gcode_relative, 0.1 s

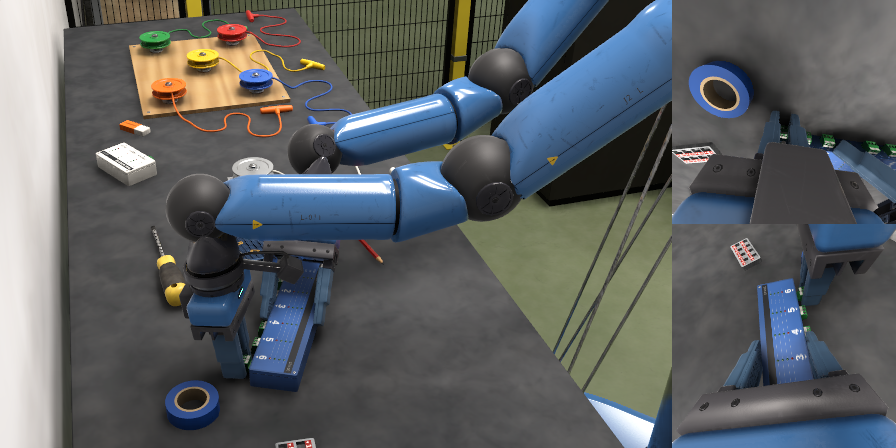R 580 251 879, 8 70 -71, 99 -12 0, 60. L 643 333 865, -12 2 -99, -13 -99 0, 15. Base. Camera 475 1090 1565, 5 -84 -54, -100 -6 0

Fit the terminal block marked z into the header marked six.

T1 G91 G1 X2.5 Y-0.8 Z0.1 A0.0 B-0.2 C-0.1 S50.1
T2 G91 G1 X-2.7 Y0.0 Z-1.1 A0.0 B0.2 C-0.1 S0.0
